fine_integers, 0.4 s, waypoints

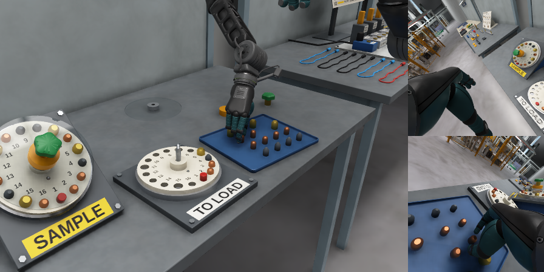R 288 -165 25, 0 0 -100, 93 37 0, 16, tips 15 25 124, 15 68 125, 6 44 74, -10 40 66. L 499 94 436, 0 0 -100, -100 0 0, 96, tips 15 12 123, 21 -106 124, 4 -106 125, -13 -107 122. Base. Camera 1038 378 507, -65 -60 -47, -68 73 1
28799,-16466,2504,17588,25975,-1,1592,1466,2499,12425,1507,6812,12530,639,4371,7436,-1020,4020,6581,49893,9414,43576,-22215,22210,4,9600,1505,1199,12308,2110,-10566,12423,397,-10620,12530,-1255,-10689,12154,0,0,0

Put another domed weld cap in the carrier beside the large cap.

28761,-16461,2516,17586,25973,1,914,1466,2999,12425,1507,6312,12530,638,4343,7419,-1020,3994,6432,49893,9410,43512,-22218,22209,-1,9600,1505,1199,12308,2110,-10566,12424,397,-10620,12530,-1255,-10689,12154,-34,2,0
